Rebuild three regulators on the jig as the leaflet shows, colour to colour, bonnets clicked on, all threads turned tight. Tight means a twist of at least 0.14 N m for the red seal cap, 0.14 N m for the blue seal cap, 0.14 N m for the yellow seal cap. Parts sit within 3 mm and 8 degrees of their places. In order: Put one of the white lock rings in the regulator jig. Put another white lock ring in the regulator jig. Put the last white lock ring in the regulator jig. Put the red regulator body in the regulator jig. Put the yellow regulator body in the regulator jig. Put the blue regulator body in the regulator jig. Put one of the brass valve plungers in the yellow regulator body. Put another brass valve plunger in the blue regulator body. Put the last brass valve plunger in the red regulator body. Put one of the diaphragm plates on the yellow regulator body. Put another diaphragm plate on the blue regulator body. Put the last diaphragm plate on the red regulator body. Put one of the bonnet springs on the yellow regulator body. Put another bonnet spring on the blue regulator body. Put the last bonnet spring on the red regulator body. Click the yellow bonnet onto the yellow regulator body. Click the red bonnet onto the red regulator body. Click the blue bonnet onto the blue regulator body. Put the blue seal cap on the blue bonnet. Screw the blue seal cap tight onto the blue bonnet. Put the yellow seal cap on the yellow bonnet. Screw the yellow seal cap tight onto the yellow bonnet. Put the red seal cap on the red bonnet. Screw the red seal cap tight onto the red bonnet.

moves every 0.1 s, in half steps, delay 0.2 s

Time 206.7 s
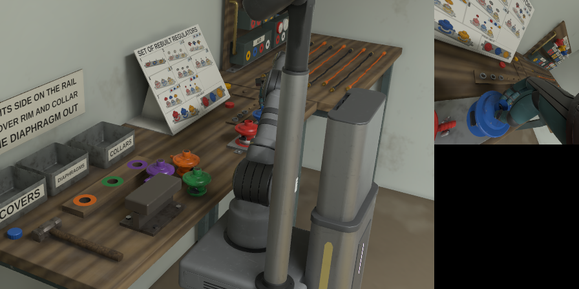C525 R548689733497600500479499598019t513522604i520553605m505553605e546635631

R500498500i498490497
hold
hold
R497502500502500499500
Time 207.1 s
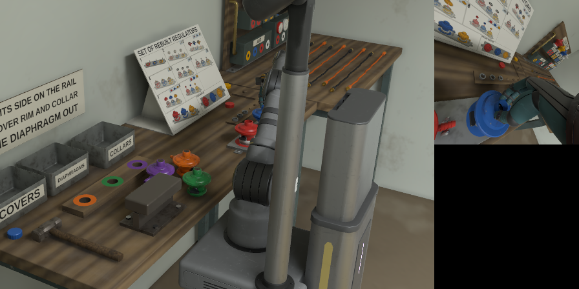C525 R548689733497600500479499598019t513521604i521552605m505553605e546635631

R497504500503500498500
R497506500505500497500
R499506498505500497500
R499506498
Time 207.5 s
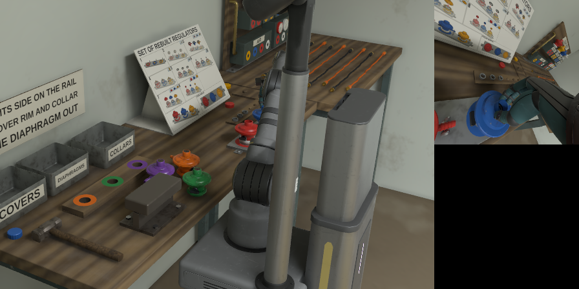C525 R548689733498600501479498598019t513521604i520553606m505553605e546634630

hold
R498504501
hold
Rt503519494
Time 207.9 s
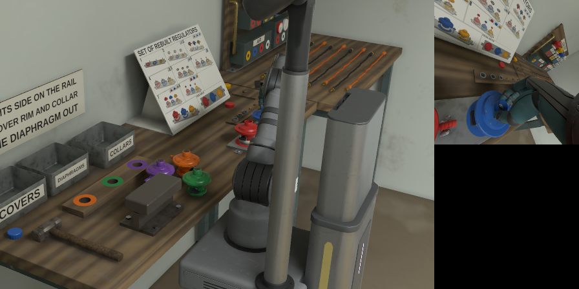C525 R548690733499600503479497598019t513521604i520553606m505553605e546634630

hold
hold
R500508500
R500514500
R499520498
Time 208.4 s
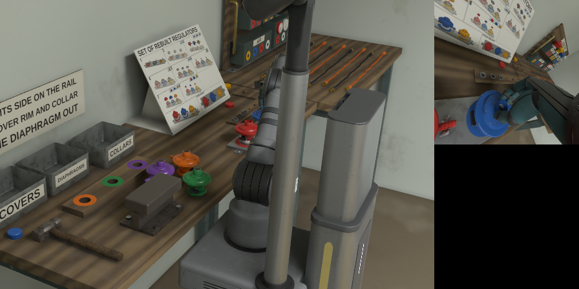C525 R548690733499600503479497598019t513522604i520553606m505553605e546634630

R499526498t504521493i498488496m499491496
R498530501t504524492i497487495m499490496
R498532501t502526491i497486495
R498534501m500489496
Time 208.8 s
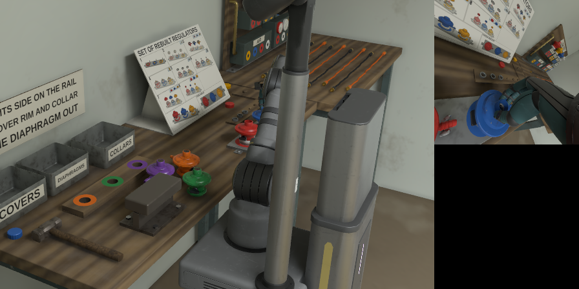C525 R548691733499600504479495598018t513522604i520552605m505553604e546634630

R500530500t503526490
R500518500
R498504501
R498496501
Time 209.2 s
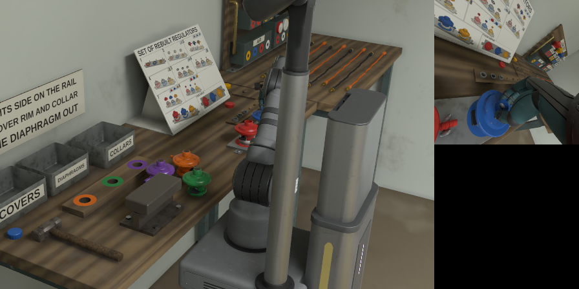C525 R548691733499600504479496598018t513522604i520553606m505554605e546634630

R500488500
R500484500
R498482501t502522492i498487495m500490495
Rt503524491m500489495
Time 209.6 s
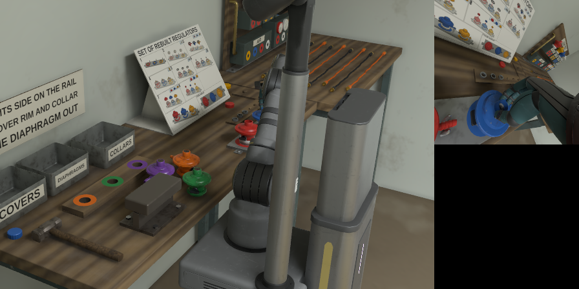C525 R548690733499600503479497598018t513522604i520553606m505554605e546634630

Rt503525491i498486495
R499496498
hold
hold
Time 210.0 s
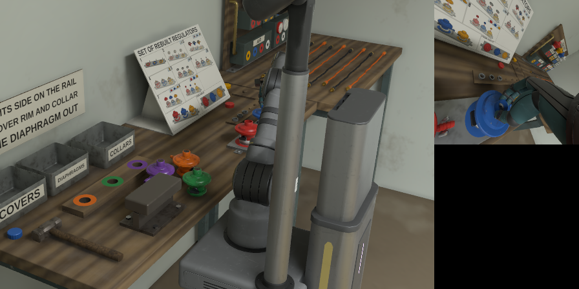C525 R548689733499600503479497598018t513522604i521553606m506553605e546634630

hold
R497504500
R497510500
R497512500
R500508500
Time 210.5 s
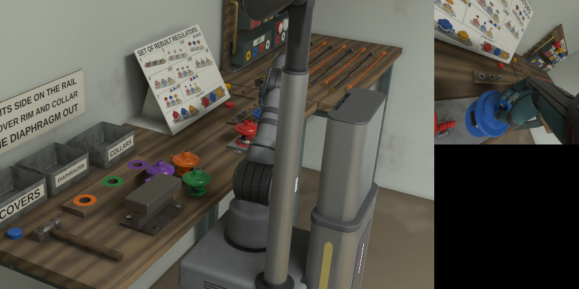C525 R548690733499600503479497598018t513522604i521553606m506553605e546634630

R500504500
hold
Rt502519494i498490496m499492496
Rt502518495i498490497m499493497
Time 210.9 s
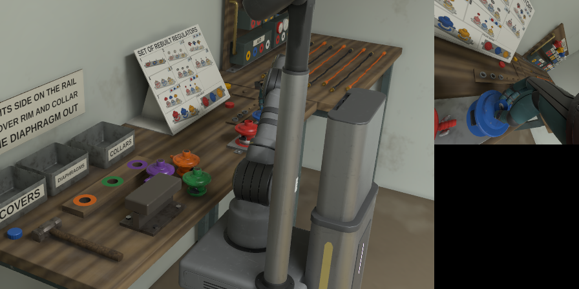C525 R548691733499600503479497598018t513522604i521553605m505553605e546634630

hold
Rt502514496i498493498m500495498
Rt501505499i499497499m500498499
R497498500t500499500i500501500m500501500
R497496500t500499500i500501500m500501500
R497494500t500499500i500502500m500502500
R498480501497498500500t500498500i500502500m500502500
R497462500493496497500t500495500i500507500m500506500
R490436493493492497500t500490500i500512500m500511500
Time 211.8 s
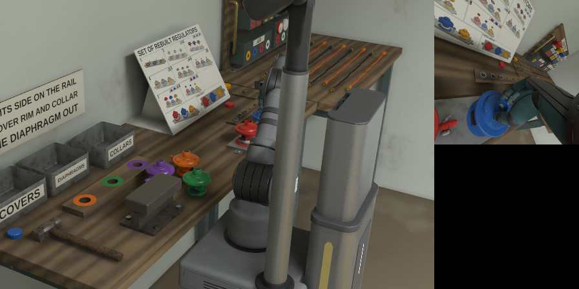C525 R548690733499600503479497598023t513519604i521555606m505556605e546634630

R478418479496488498500i500512500m501511501
R457414457500484500500m501508500
R438428434500480500500
R421454417500478500500
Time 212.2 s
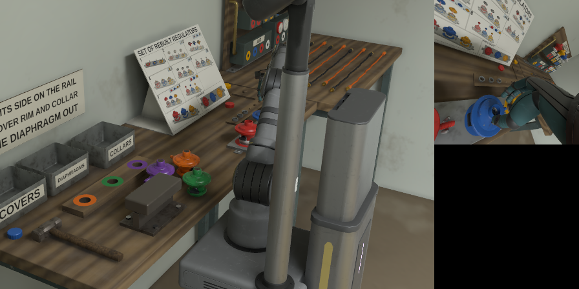C525 R546679731500600500474500597043t512511605i521567606m505567605e544632628

R411476406498476501500i499501500
R407492404498474501500
R406498403498472501500
R405500406500472500500
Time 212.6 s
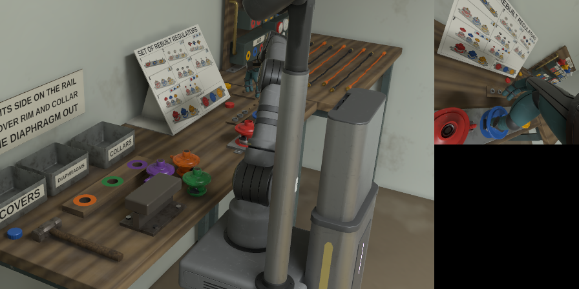C525 R532671717500600500461500592047t512509604i520569606m506569605e540621614

R407502404499472498500
R407500404497470500500
R407500404498468501500
R407498404498468501500
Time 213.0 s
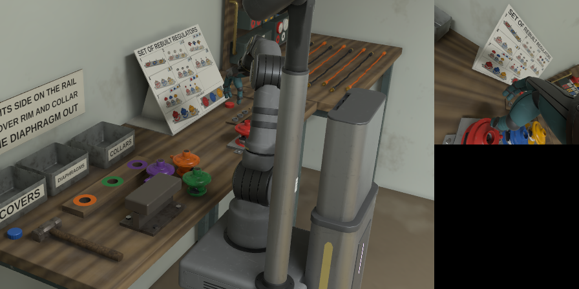C525 R516671700500600501446500584047t512509604i520569606m506569605e533616600

R407500404498468501500
R407500404497468500500e465498434
R407500404498466501500
R408500406500466500500
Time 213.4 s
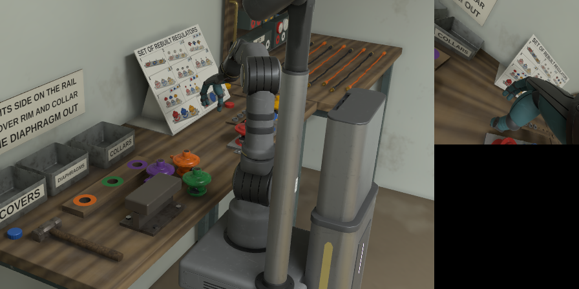C525 R497671680500600500429500570047t512509604i520569606m506569605e527614587

R407500404498464501500
R408498406498464501500
R407498404498464501500
R408498406500466500500e491508457
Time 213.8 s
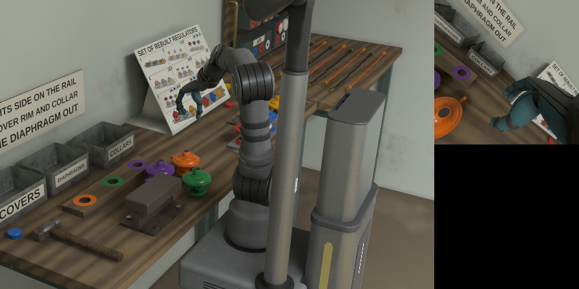C525 R483671665500600500417500556047t512509604i520569606m506569605e523615576

R407500404500466500500e493508463
R408500406500464500500e497506472
R408500406498464501500e504504482
R408500406498464501500e506502491
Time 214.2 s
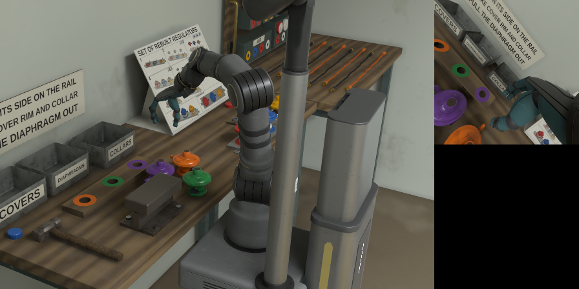C525 R467671648500600501407500537047t512509604i520569606m506569605e522616569

R407500404498464501500e504500499
R407500404498464501500e503498508
R408500406498464501500e500496517
R408498406500466500500
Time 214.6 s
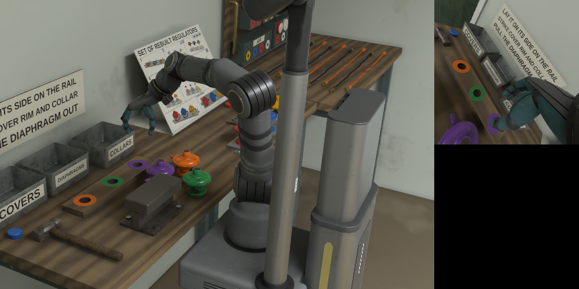C525 R450671631500600500401500516047t512509604i520569606m506569605e523616568

R408500406500466500500
R409502408499466498500
R412502411499468498500
R418496416498470501500e500500655
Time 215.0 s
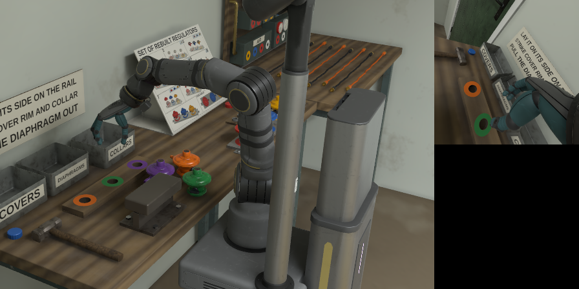C525 R434671614501600501400501495047t512509604i520569606m506569605e523615575

R421492421499472506500e483514655
R420494422498472504500
R412500415500472503500
R408502409500470500500
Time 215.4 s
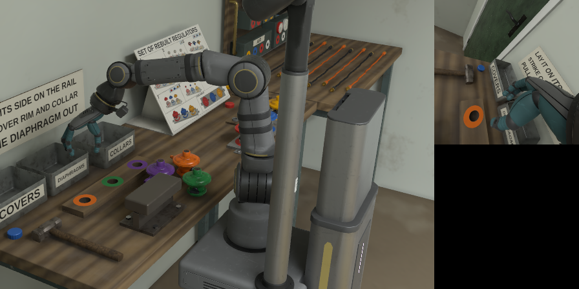C525 R420670599500600500403500476047t512509604i520569606m506569605e520617600

R407502404501470502500
R407502404500470500500
R408500403501472502500
R414508407498474501500
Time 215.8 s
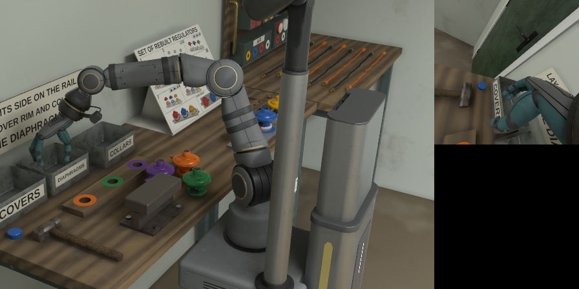C525 R403671583501600500409501459047t512509604i520569606m506569605e501625607

R425526419500474503500
R444558439500476503500
R469592468501476502500
R489608488501478502500
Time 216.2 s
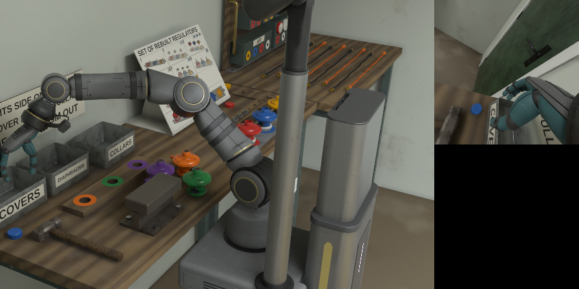C525 R388674567501600500417500445047t512509604i520569606m506569605e483638601

R498608501498482501500
R501588502498486501500
R501564502
R501538502
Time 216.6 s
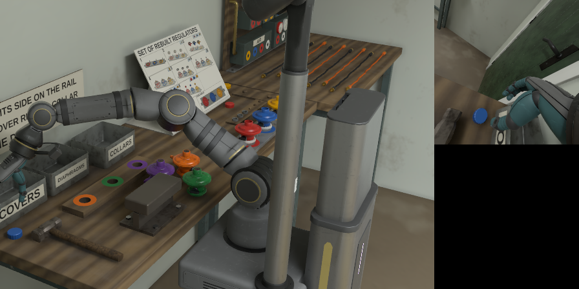C525 R386692565500600500424500435047t512509604i520569606m506569605e479644604

hold
hold
hold
hold
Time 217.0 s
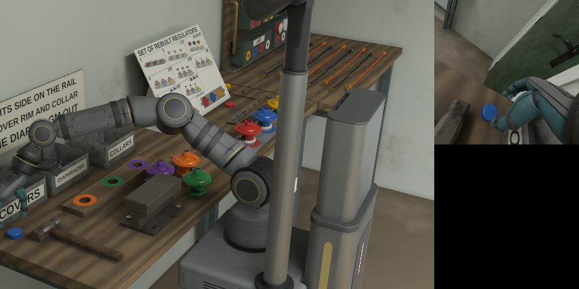C525 R386699565500600500426500433047t512509604i520569606m506569605e479645605

hold
R501498502
R502496503
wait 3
R504520502
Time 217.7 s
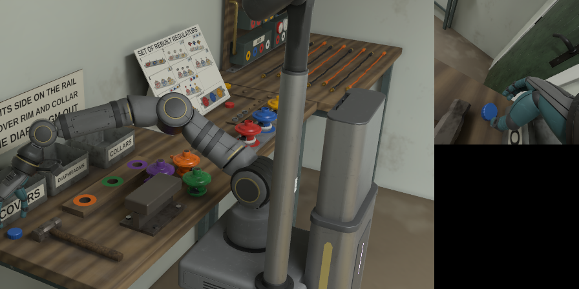C525 R386699565500600500426500433047t512509604i520569606m506569605e479645605

R506540501
R507552503
R504542502
R502528503
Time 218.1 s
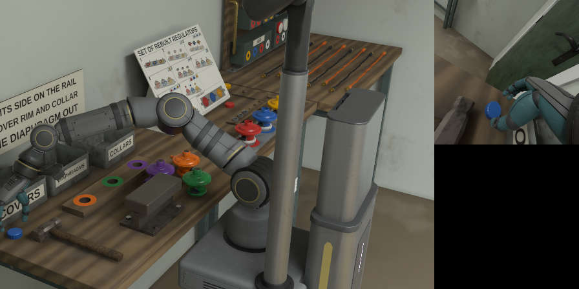C525 R387704565500600500426500433047t512509604i520569606m506569605e479646606

hold
R501504502
hold
hold
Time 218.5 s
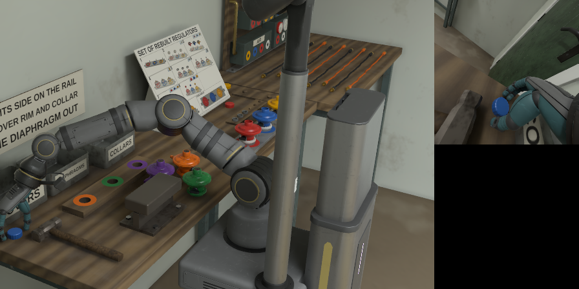C525 R387708565500600500426500433047t512509604i520569606m506569605e478647607

hold
Rt500505500i500496499m500495500
hold
Rt500505500i500495500m500495500
Rt500504500i500495500m500495500
Rt500504500m500495500
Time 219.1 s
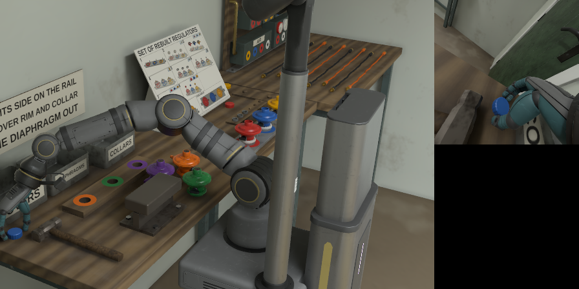C525 R387708565500600500426500433038t513514605i520565605m506564605e478647607

Rt500504500i500495500m500495500
Rt500504500i500496500m500495500
Rt500504500i500496500m500495500
Rt500499500i500495500m500501500
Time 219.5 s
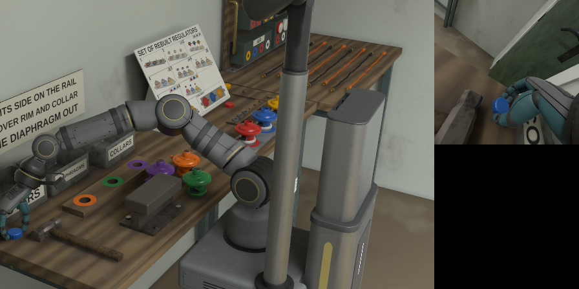C525 R387708565500600500426500433030t513517605i520560605m506559605e478647607

Rt500508499i500497500m499497499
Rt501517496i499494498m499494497
Rt502521495i499493498m499491497
R500490500t502515496i499494498m500493498
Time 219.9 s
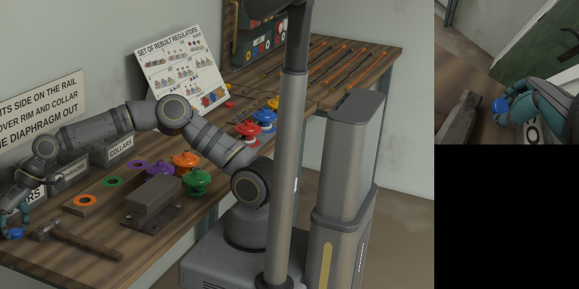C525 R387708565500600500426500433028t512518605i520558606m505558605e478647607

R500474500t501516496i499492498m500492498
R500448500i499491498e506490498
R501420502t501516496m500491497
R501396504t501517496
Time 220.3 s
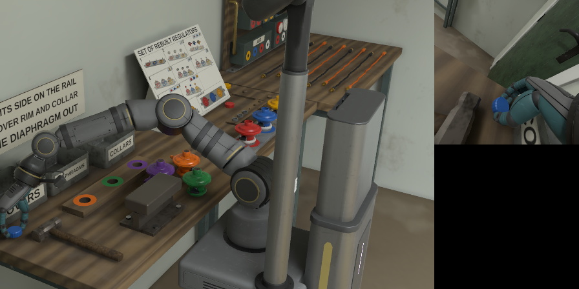C525 R387704565500600500426500433027t513519604i520559605m505558605e479646606

R501378502
R507374507i499490498
R520376520t501518495
R540400545500502500500t501519495m500491497
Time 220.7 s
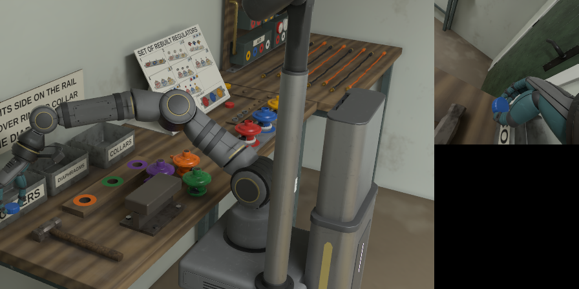C525 R387684565500600500426500433027t513519604i520558605m505558605e481642604

R561436572i499490497
R580472591t502521494i499489497m500489496
R588492599500504500500t502522494e596452562
R589502601
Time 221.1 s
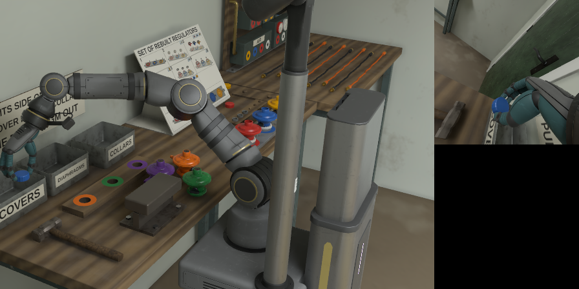C525 R398671578499600500425500434026t512519604i520558605m506557605e491633608

R589504601499504498500i498489497
R589504601
R589504601500504497500
R589504601
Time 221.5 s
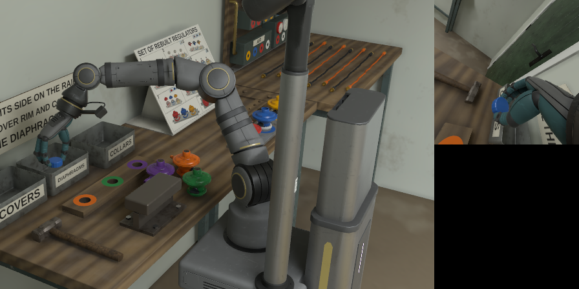C525 R412671593499600500424499436026t512519605i520558605m506557605e508627617

R589504601499504498500
R591502602499504498500
R591502602499504498500e579502517
R589502601500504500500
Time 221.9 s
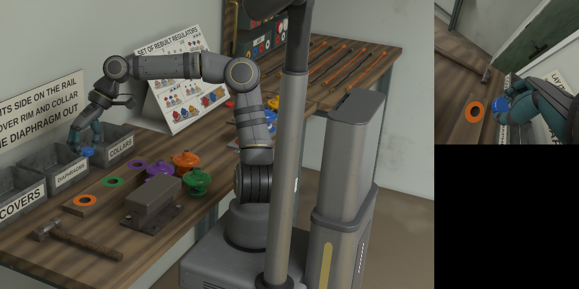C525 R428672610500600500422500437026t512519605i520558605m506557605e524624619

R589504601500504500500
R589504601
R589504601500504497500
R588502602
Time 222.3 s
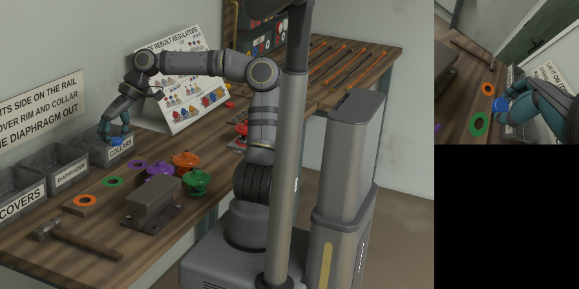C525 R444672628499600500420499439026t512519605i520558605m506557605e537625622

R587504600499504498500t503522493
R584510597
R581520592500502500500
R568532577502502499500
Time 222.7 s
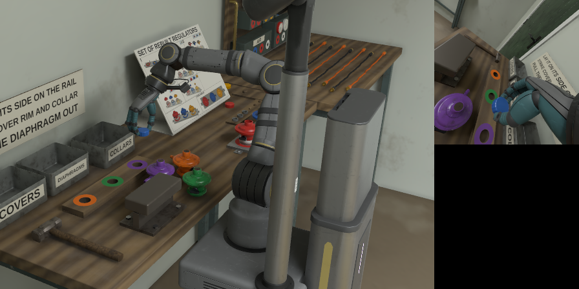C525 R459673646500600499419499441026t513519604i520558605m506557605e546629624

R547544552
R525542529
R509528513
hold
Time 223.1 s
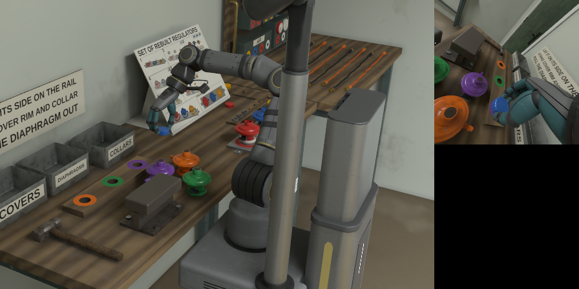C525 R469680656500600500419500442026t513519604i520558605m506557605e551633626

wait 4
R499500498
hold
R497500500
hold
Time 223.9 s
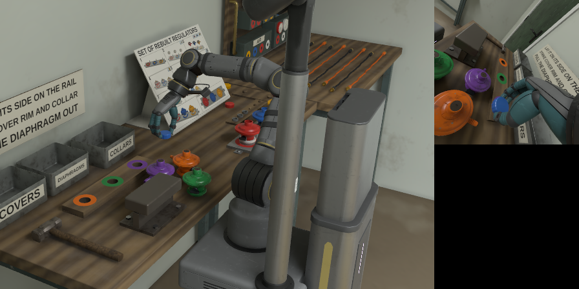C525 R470681657500600500419500442026t513519604i520558605m506557605e551633627

hold
hold
hold
B498496500
B496488500
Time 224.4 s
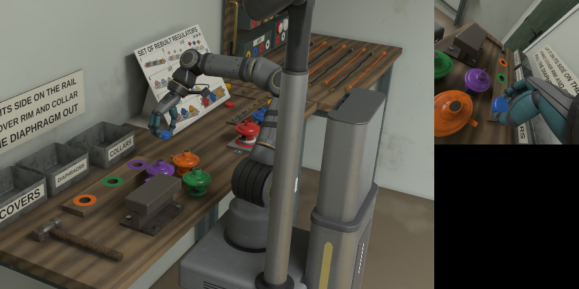C525 R469681657500600500419500442026t513519604i520558605m506557605e551633627

B492478500
B489468500
B486460500
R501500502 B483452500
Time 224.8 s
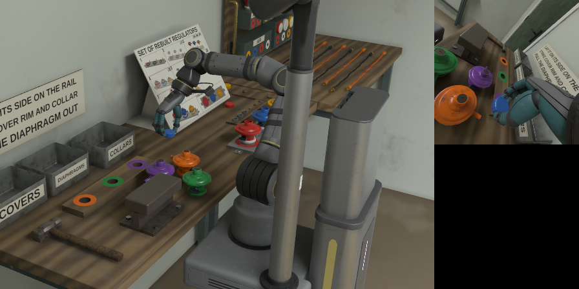C525 R475681662500600500419500442026t513519604i520558605m506557605e556633632

B481445500
B479439500
R501500502 B477435500
B476432500
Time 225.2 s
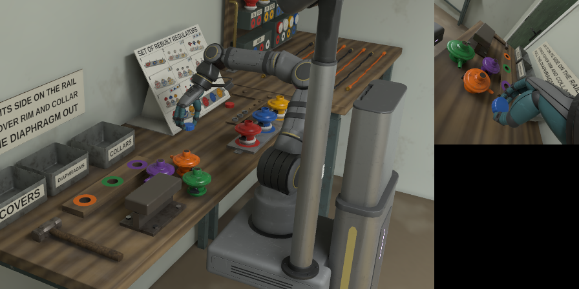C525 R491681678500600500419500442026t513519604i520558605m506557605e572633648

B475429500
B475428500
B475428500
B475430500
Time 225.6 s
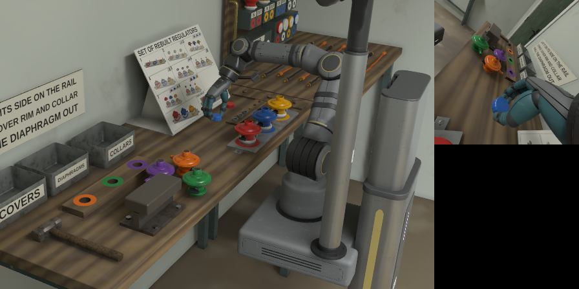C525 R512681699500600500419500442026t513519604i520558605m506557605e593633669

B476434500
B478438500
B480444500
B483450500
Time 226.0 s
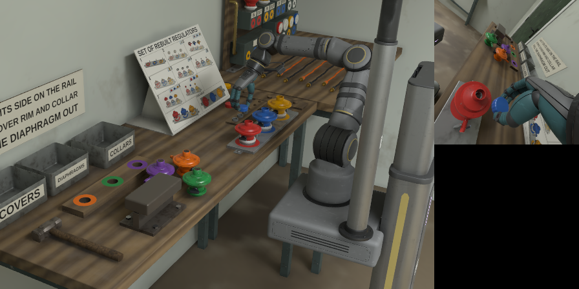C525 R532681718500600500419500442026t513519604i520558605m506557605e613633688

B485458500
B488466500
B491475500
B495484500
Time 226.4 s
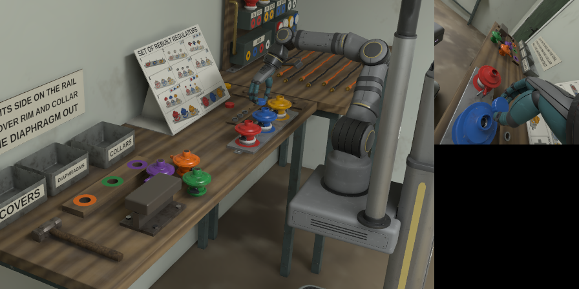C525 R546681732500600500419500442026t513519604i520558605m506557605e627633702

hold
hold
hold
hold
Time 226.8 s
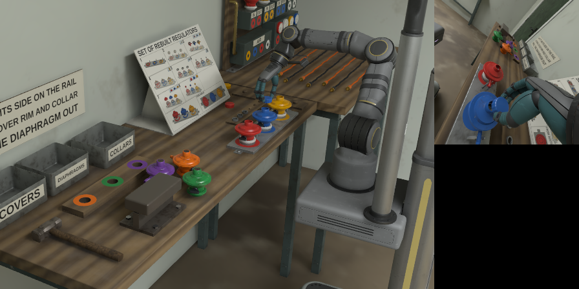C525 R548681735500600500419500442026t513519604i520558605m506557605e630633705

hold
R498498494
R497500490
R496504488
R497510492
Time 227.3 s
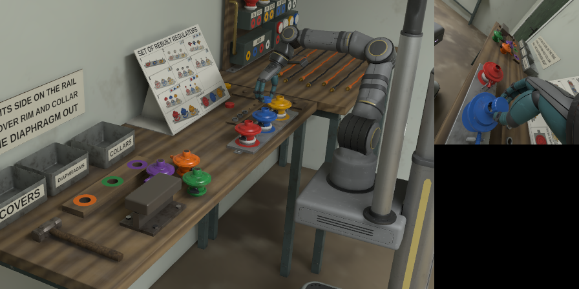C525 R548681734500600500419500442026t513519604i520558605m506557605e630633704

R499510496
hold
R500502500
hold
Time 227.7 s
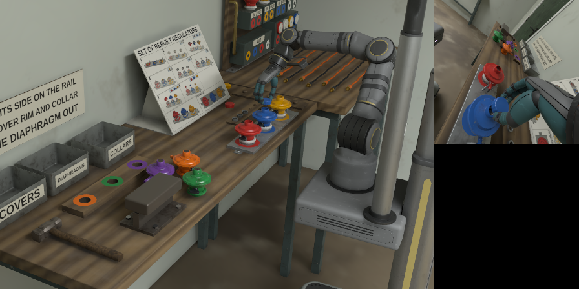C525 R548683733500600500419500442026t513519604i520558605m506557605e630633704

hold
R498508501
R498516501
R498522501
R498520501
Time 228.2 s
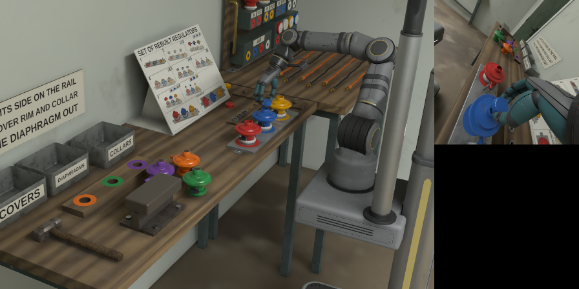C525 R548684733500600500419500442026t513519604i520558605m506557605e630633704

R500518500
R499514498
R498510501
R498508501
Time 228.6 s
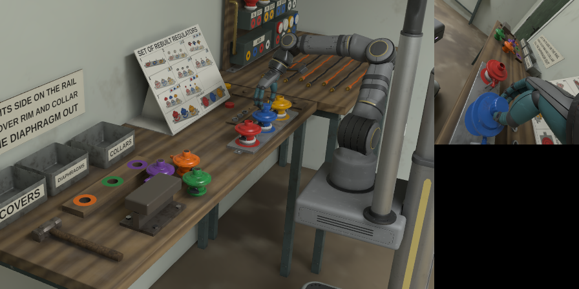C525 R548687733500600500419500442026t513519604i520558605m506557605e630634705

hold
hold
hold
R498500501
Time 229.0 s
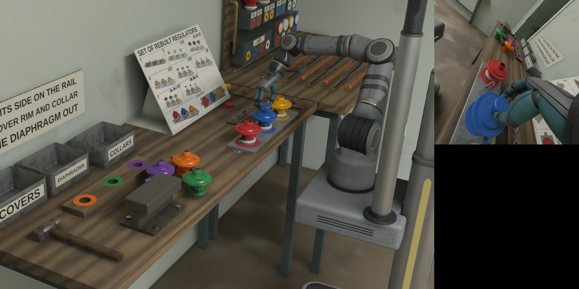C525 R548688733500600500419500442026t513519604i520558605m506557605e630634705

R498494501
R498490501
R498488501
R500490500
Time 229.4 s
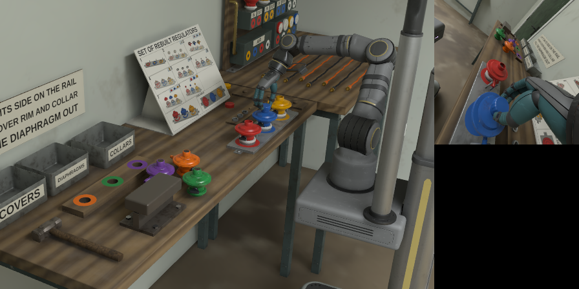C525 R548687733500600500419500442026t513519604i520558605m506557605e630633705

R500494500
hold
hold
R498504501
